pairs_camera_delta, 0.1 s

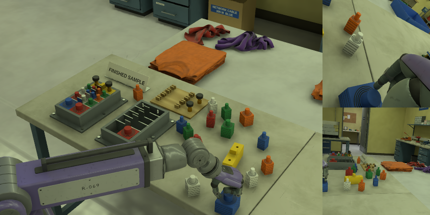R 205 265 1421, 3 81 58, 98 -13 13, 20, tips 15 20 122, 15 75 123, 6 36 87, -8 32 79, -18 33 70. Base. Camera 1115, -3 -82 -58

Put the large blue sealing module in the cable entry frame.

position x=+0 y=+0 z=+0 grip=-7 thumb thumb_x=+0 thumb_y=+5 thumb_z=+0 index index_x=+0 index_y=-5 index_z=+0 middle middle_x=+0 middle_y=-1 middle_z=+0 ring ring_x=+0 ring_y=+0 ring_z=+0 little little_x=+0 little_y=+0 little_z=+1 | base forward=+0 left=+0 turn_left=+0.0
